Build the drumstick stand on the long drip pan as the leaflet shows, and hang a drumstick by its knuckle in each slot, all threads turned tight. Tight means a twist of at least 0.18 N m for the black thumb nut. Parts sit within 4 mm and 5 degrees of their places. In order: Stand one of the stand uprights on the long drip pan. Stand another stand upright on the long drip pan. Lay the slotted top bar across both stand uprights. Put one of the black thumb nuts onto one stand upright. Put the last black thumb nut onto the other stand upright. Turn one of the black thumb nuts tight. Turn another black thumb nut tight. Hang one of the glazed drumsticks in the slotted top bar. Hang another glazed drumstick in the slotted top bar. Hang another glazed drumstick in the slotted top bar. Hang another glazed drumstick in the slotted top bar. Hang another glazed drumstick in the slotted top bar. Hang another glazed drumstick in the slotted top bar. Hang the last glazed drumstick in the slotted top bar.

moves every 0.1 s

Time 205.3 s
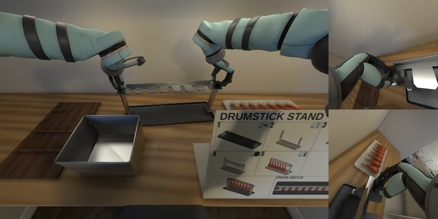C547 R559570352500600500597500478016t511523604i522554605m505550604e575514295 L453569342500600499569500427033t518483604i520436605m505439605e409509283 E500538

Lt495502500i500500501m500498500
hold
Li500501500m500501500
hold
L501499499t499500500
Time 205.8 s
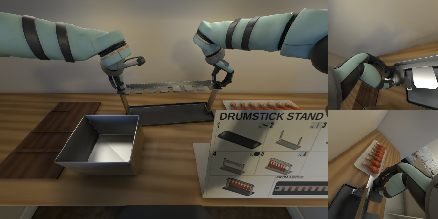C547 R559570352500600500597500477016t511523604i522554605m505550604e575514295 L453569342500600499569500427036t513485604i520436605m505436605e409509283 E500538

hold
hold
R501499500500498500500t511519493i496486495m500497499
R502499501500496500500t504507499i498495499m500499500
Rt500499500i500501500m500501500
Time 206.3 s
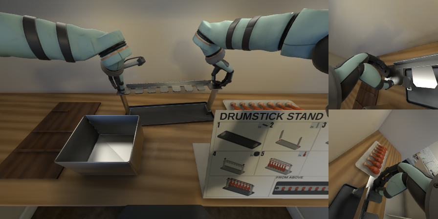C547 R559570353500600500598500481017t510523604i522554605m505550604e575514295 L453570342500600499569500427036t513485604i520436605m505436605e409509283 E500538

R501499499500500501500t500499500
Rt501499500i500502500m500502500
R501499499500500500500t501498500i500502500m500503500
Rt502495500i500506500m500509501
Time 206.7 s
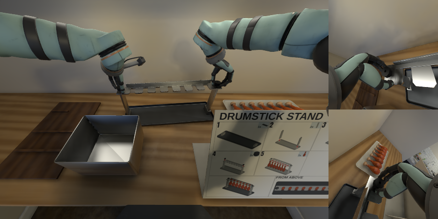C547 R559570353500600500598500481021t509520604i522556605m505552604e575514295 L453570342500600499569500427036t513485604i520436605m505436605e409509283 E500538

Rt503492500i499508500m500512501
Rt504492500
Rt502497500i498504500m501506500
Rt501500500
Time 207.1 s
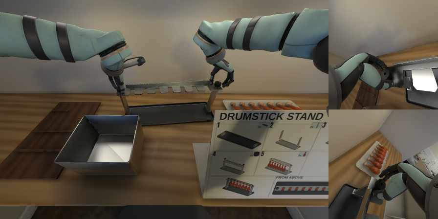C547 R559570353500600500598500481037t513513604i521563605m505562605e575514295 L453570342500600499569500427036t513485604i520436605m505436605e409509283 E500538

Rt500502501 L500498499
R500493498 L500493499
R500487498 L500487499
R503482496500502500500e499496498 L497478495502500500500
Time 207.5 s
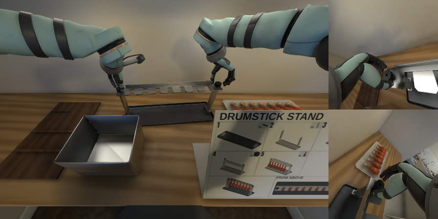C547 R559567353500600500598500481037t513514605i520564605m506564605e575513294 L453567342500600499569500427036t513485604i520436605m505436605e409507282 E500538

R506478494501505501500m500501500 L492470491503500500500
R512484489503510501500 L482467482506500500500
R518494484504514502500 L473467473510500501500
R522498482504517502500 L467468469511500501500
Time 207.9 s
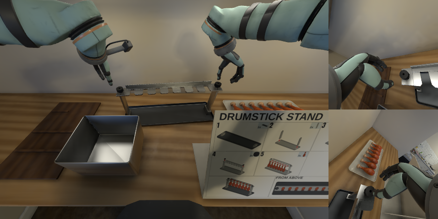C547 R564562349498600504595503468037t513514605i520564605m506565605e580510291 L445554336499600509569507428036t513485604i520436605m505436605e400502272 E500538

R523500482504518502500 L466469469511500501500
R523501482504518503500 L472474474509500501500
R523502482504518503500 L479480480507499501500
R523502483504518502500e522502487 L487487488504499501500
